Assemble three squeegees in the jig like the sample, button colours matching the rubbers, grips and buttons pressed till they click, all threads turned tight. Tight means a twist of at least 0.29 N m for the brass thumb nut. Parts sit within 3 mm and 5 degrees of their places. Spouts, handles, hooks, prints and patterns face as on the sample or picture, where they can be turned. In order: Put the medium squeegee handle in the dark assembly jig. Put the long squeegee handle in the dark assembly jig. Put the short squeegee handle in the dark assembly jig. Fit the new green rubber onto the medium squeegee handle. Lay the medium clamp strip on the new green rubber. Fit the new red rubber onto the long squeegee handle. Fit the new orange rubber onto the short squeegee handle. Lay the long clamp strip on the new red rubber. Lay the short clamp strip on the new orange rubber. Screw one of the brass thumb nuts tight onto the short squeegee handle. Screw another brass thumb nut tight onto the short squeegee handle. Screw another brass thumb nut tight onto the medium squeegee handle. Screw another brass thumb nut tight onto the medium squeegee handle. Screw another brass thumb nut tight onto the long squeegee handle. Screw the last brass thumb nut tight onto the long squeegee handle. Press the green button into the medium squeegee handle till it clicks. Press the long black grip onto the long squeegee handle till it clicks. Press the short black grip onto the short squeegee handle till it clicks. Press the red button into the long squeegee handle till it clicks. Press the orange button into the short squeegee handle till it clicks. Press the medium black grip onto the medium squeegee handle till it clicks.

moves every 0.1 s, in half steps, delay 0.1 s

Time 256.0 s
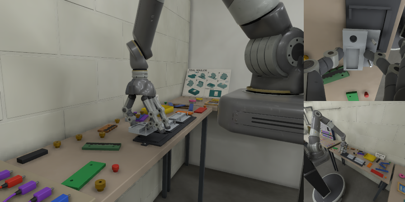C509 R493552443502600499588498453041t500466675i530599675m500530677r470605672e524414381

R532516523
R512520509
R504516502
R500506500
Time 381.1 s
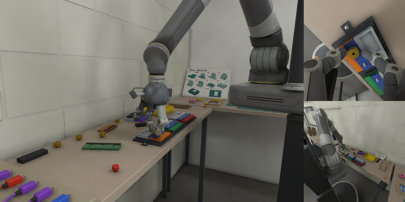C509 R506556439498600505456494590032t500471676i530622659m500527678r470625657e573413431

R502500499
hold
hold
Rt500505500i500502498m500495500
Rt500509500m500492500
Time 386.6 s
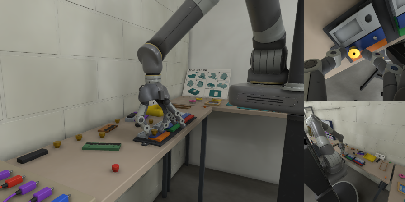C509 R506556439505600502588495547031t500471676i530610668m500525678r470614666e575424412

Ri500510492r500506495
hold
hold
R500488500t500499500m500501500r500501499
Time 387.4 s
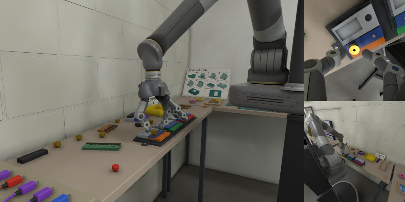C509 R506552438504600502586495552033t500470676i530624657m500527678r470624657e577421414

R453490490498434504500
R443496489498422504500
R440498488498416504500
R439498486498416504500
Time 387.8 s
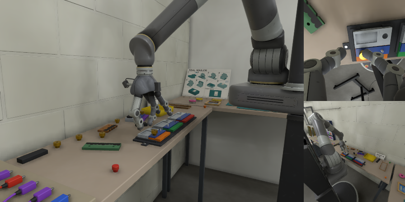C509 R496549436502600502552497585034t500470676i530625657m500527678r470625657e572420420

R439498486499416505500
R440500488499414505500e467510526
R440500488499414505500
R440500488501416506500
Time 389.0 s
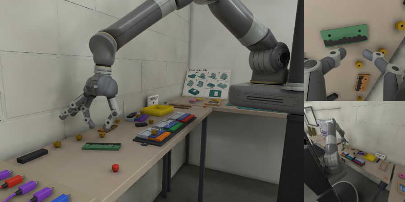C509 R456549428490599499403490521034t500470676i530625657m500527678r470625657e548432440

R440500488509416508500
R440500488509416508500
R440500488509414508500
R439500486512414509500e471554510
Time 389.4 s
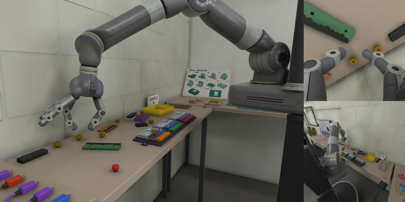C509 R443549426486599498411487456034t500470676i530625657m500527678r470625657e540441445

R440500488512418509500e472558504
R444504486512420509500
R448510490512428509500
R459520493511444507500
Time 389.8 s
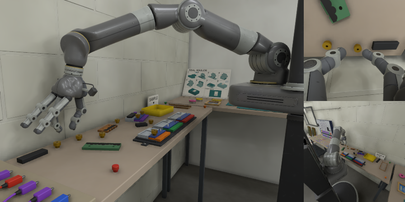C509 R428549422482598496464490407034t500470676i530625657m500527678r470625657e533455447

R473526493507462505500
R486528496502480503500
R495526499
R500514500
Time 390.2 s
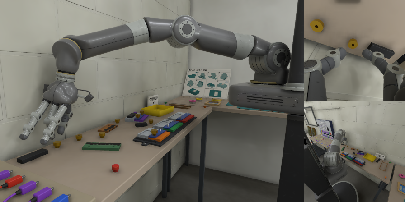C509 R422554421480598496494495400034t500470676i530625657m500527678r470625657e530467447

hold
R500498500
hold
R500502500
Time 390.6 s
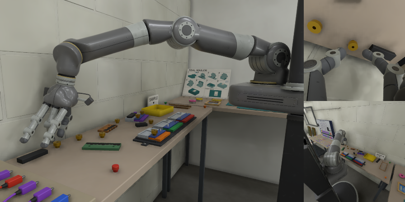C509 R421556421479598496495494400034t500470676i530625657m500527678r470625657e530468447

R501512502
R501522502
R501528502
R500526500
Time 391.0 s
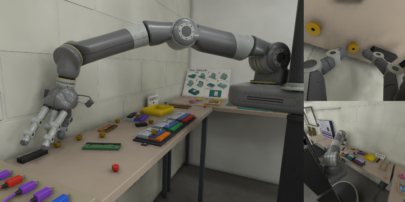C509 R421559421479598496495494400034t500470676i530625657m500527678r470625657e529469447

R500514500
hold
hold
R501500502t500504500m500496500
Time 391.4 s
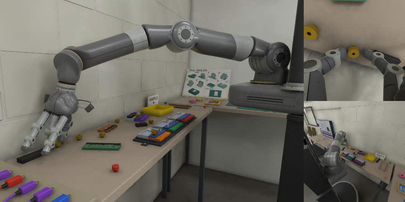C509 R421562421479598496495494400034t500470676i530625657m500527678r470625657e529471447

Rt500505500m500495500
Rt500505500m500495500
Rt500505500m500495500
Rt500505500m500495500
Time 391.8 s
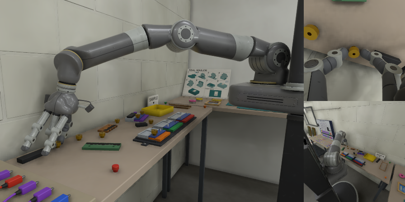C509 R421562421479598496495494400025t500475676i530625657m500523678r470625657e529471448

Rt500502499i500499501m500496499r500499501
Rt500502499i500495504m500496498r500494505
Rt500504499i500494505m500494498r500493506
R500498500i500493505m500495499r500492506
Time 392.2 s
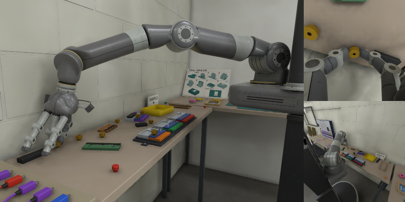C509 R421562421479598496495494400021t500476676i530622659m500520678r470621660e529471448

R500486500i500494504r500493505
R503470501502498499500i500495504r500494504
R509448504502496499500t500503499r500495503
R521436509500492500500
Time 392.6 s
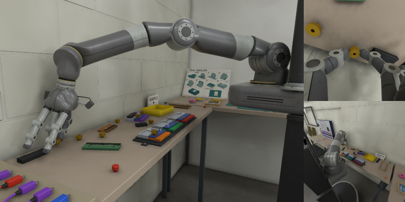C509 R422558422479598496496495400020t500477676i530615664m500521678r470613666e529469447

R541440516502482499500i500496503
R563456521502474496500
R577476525502470496500
R587490531501466497500
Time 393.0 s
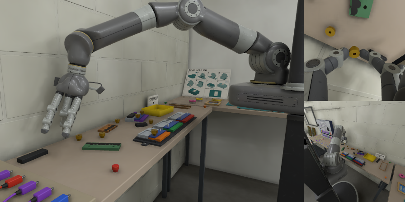C509 R432547425481598494511496401020t500477676i530612667m500521678r470611667e535449452

R597496532500462496500
R606498536501456495500
R612500539501452495500
R616500542500452496500
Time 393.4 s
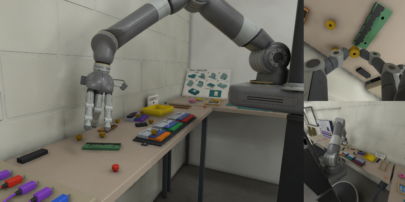C509 R454546432485598490541497409020t500477676i530611667m500521678r470610667e545430463

R618500541498452497500
R618500541498452497500
R615500540498452497500e556456549
R615500540496452498500
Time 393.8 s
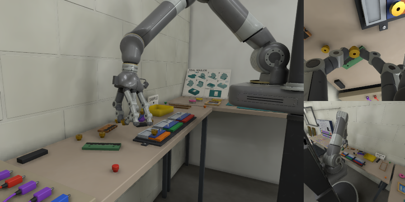C509 R480546441490598485571496430020t500477676i530611667m500521678r470610667e557417476

R614500538497454499500
R604502537497458499500
R590506532496464498500
R564512523496472498500e525494539
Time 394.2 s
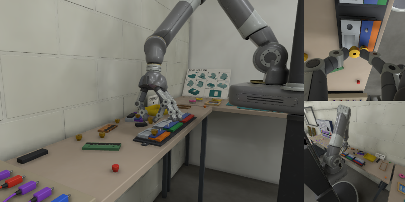C509 R505546449496598481591496458020t500477676i530611667m500521678r470610667e571408485

R541516516497482499500e508504537
R518520508e494512529
R503520501499498498500e487514517
R500512500e491510508
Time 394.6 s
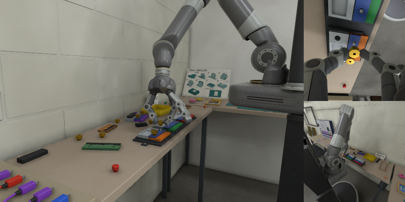C509 R512550452498598479595495469020t500477676i530611667m500521678r470610667e574408493

R500502500e497502502
hold
hold
R498504501
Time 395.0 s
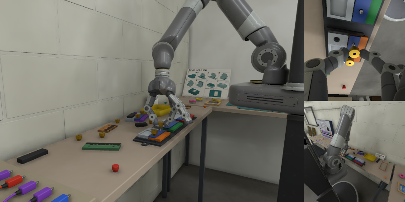C509 R513551452499598479595494469020t500477676i530611667m500521678r470610667e572409494

R499506503
R499506503
R500506500
R500508500
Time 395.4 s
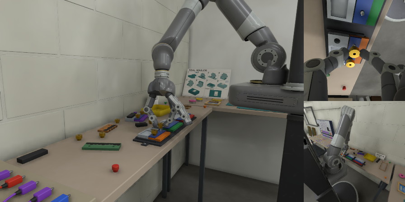C509 R512552452499598479595494469020t500477676i530611667m500521678r470610667e572410494

R500508500
R500508500
R500508500
hold
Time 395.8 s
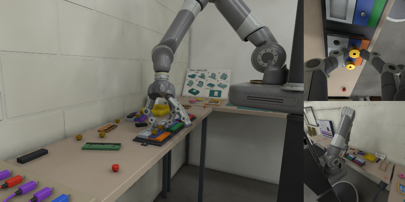C509 R512555452499598479595494469020t500477676i530611667m500521678r470610667e570411494

hold
hold
R500498500505516497500
R499498498509534492500
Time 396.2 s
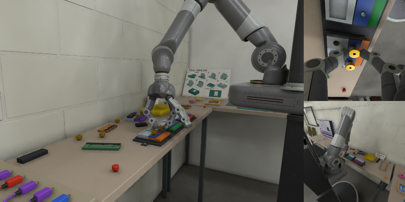C509 R512555452499598479595494469020t500477676i530611667m500521678r470610667e570411494

R501500497511554487500
R499500498510572485500
R499500498511588487500
R501500497510598490500
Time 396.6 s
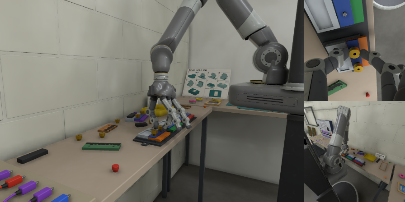C509 R512555452500599487568490427020t500478676i530611667m500521679r470610667e569409484

R501500497511600491500
R502500499511598491500
R502500499506600494500
R500500500503604498500
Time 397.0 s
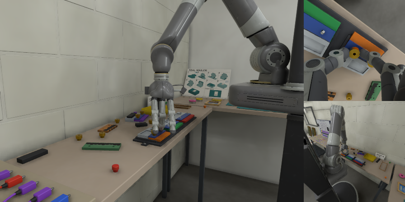C509 R512555451500600494498494400020t500477676i530611667m500520678r470610667e569407472

R500500500502606499500e512494452
R500500500500606500500
R500500500501606502500
R500500500501606502500
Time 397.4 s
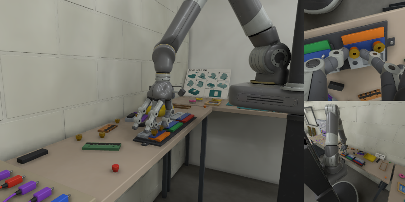C509 R512555451496600496426495433020t500477676i530611667m500520678r470610667e571406462

R500500500500606500500
R500500500500606500500
R500500500500606500500
R500500500500604500500
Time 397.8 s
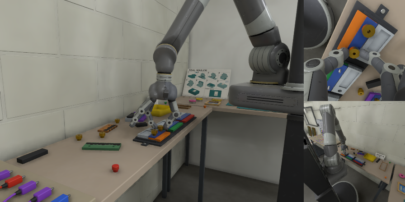C509 R512555451495600500401495509020t500477676i530611667m500520678r470610667e573406452

R500500500500604500500e507512443
R500500500502606499500
R500500500503606501500
R498500501501606502500
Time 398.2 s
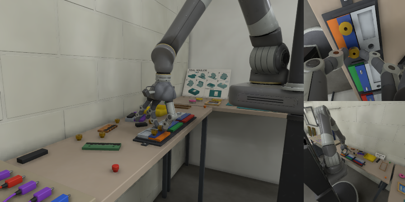C509 R512555451497600504439495579020t500477676i530611667m500520678r470610667e575408440

R498500501500606500500
R500500500500604500500
R500500500501604502500
R499500503501606502500
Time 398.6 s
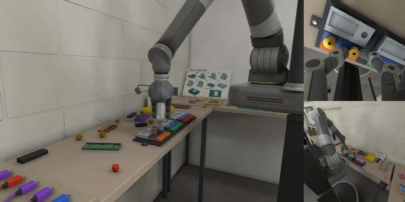C509 R512555451501600505515495599020t500477676i530611667m500520678r470610667e575412430

R499502503500606500500
R500502500500606500500
R500500500500606500500e498536448
R500500500500606500500
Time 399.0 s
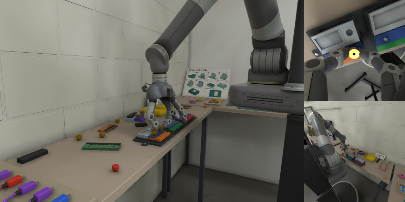C509 R512555451504600503583495555020t500477676i530611667m500520678r470610667e575418419

R500502500500604500500
R501500502500604500500
R501500502500590500500
R501500502500568500500
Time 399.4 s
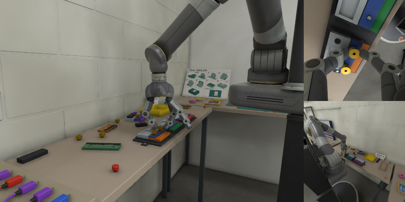C509 R512555451505600499599495488020t500477676i530611667m500520678r470610667e575427409

R501500502500538500500
R500500500500514500500
R500500500
hold
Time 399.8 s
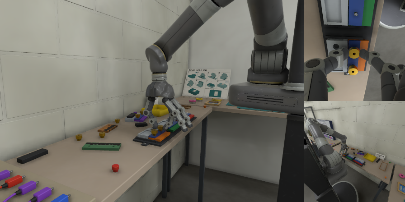C509 R512555451505600498589495455020t500477676i530611667m500520678r470610667e575430405

Rr500500501
R500500500500496500500t500501500m500498499
R500500500500490500500t500499500m500501500r500499500
R500500500500472500500t500498500m500502500r500499500
R500500500500450500500t500497500m500503500
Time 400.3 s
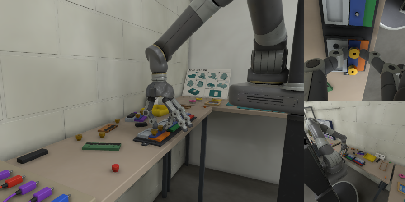C509 R512555451505600498591495458021t500477676i530611667m500521678r470610668e575430405

R501500502500424500500t500496500m500504500
R501500502500402500500t500495500i500505497m500505500r500506496
R500500500500390500500t500497500i500509493r500510493
R500500500500386500500i500510492r500510493
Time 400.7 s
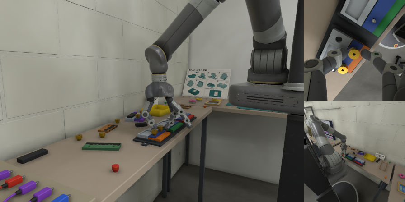C509 R512556451505600501599495513029t500473676i530612667m500525678r470611667e575424412

R502498499500388500500i500508494r500508494
R502498499500388500500i500505496r500505496
R500500500500388500500i500503498r500504497
R500500500500388500500
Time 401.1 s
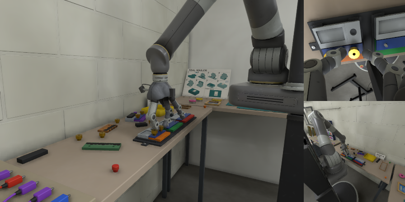C509 R512555451503600504553495584032t500471676i530623658m500527678r470622659e575416423

R503500501500388500500i500501499
R503498501500388500500
R500498500500388500500
R500500500500388500500
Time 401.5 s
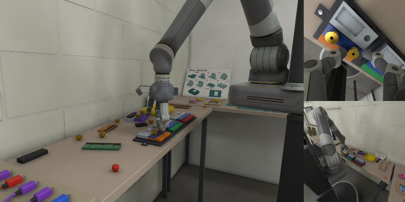C509 R512555451498600505469495595032t500471676i530624657m500527678r470625657e575410435

R501500502500388500500e496488549
R501500502500388500500
R500500500499390498500
R501500502499392498500
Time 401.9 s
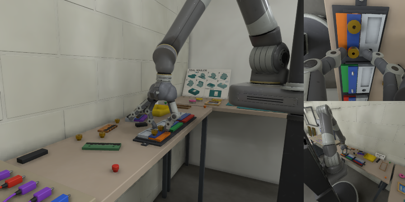C509 R512555451495600502407494537032t500471676i530625657m500527678r470625657e574407446

R499498503500394500500
R501498502500394500500
R500500500500394500500
R500502500499394498500
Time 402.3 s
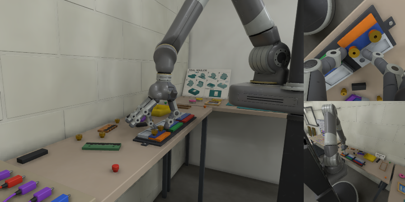C509 R512555451495600498410495456032t500471676i530625657m500527678r470625657e572405458

R500500500499392498500e490506538
R500500500500390500500
R500500500500388500500
R498500501499388498500
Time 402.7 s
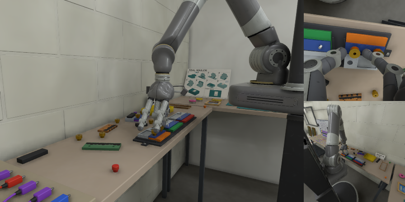C509 R512555451498600495472495404032t500471676i530625657m500527678r470625657e570406466

R498500501499388498500
R500500500500388500500
R500500500498388501500e490508527
R502500499500388500500
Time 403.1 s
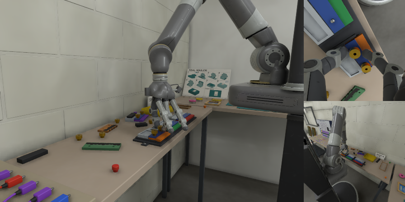C509 R512555451503600496556495417032t500471676i530625657m500527678r470625657e567409475

R502500499500400500500
R500500500500424500500
R498500501500450500500
R500500500500478500500
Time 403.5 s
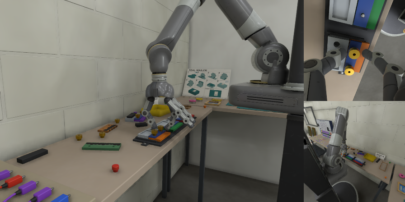C509 R512555451505600499597495477032t500471676i530625657m500527678r470625657e566410480

hold
hold
hold
R500500500500504500500t500505500m500494500
